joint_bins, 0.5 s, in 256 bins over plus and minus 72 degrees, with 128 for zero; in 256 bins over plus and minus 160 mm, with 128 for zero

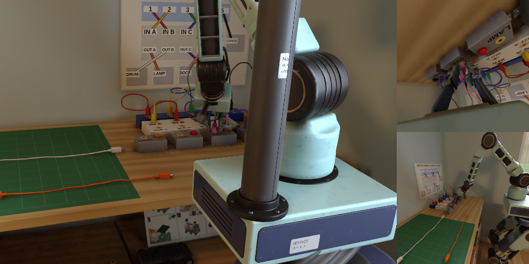R joints -21 41 -25 123 26 -18 10, 589 -100 62, 58 -34 -74, 50 86 0, 24. Torso joints 350. Base. Camera -597 453 501, 87 -37 -34, -37 -93 6

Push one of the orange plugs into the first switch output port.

123 120 124 133 129 131 125 45 128 128 128 128
